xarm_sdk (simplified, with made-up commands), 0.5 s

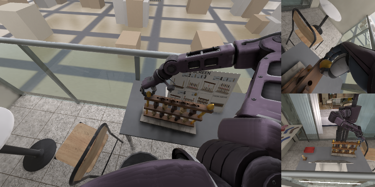R 413 -140 282, -2 -8 -100, 32 95 -8, 19, tips 14 22 104, 20 53 105, 5 55 105, -8 36 48, -18 35 43. Base. Head -15 54. Camera 120 -21 723, 56 -15 -81, -25 -97 0
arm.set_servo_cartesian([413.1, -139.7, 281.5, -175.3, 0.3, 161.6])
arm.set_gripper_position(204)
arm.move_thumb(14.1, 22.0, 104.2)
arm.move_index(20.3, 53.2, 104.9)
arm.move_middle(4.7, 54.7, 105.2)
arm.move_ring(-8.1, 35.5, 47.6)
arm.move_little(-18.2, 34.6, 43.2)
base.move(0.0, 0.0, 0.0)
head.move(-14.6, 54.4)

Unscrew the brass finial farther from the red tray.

arm.set_servo_cartesian([412.8, -140.7, 281.7, -175.5, 0.4, 222.4])
arm.set_gripper_position(51)
arm.move_thumb(12.4, 36.5, 100.2)
arm.move_index(18.7, 47.0, 103.2)
arm.move_middle(4.7, 47.3, 102.4)
arm.move_ring(-9.1, 36.6, 46.5)
arm.move_little(-18.1, 35.2, 42.5)
base.move(0.2, 0.1, 0.0)
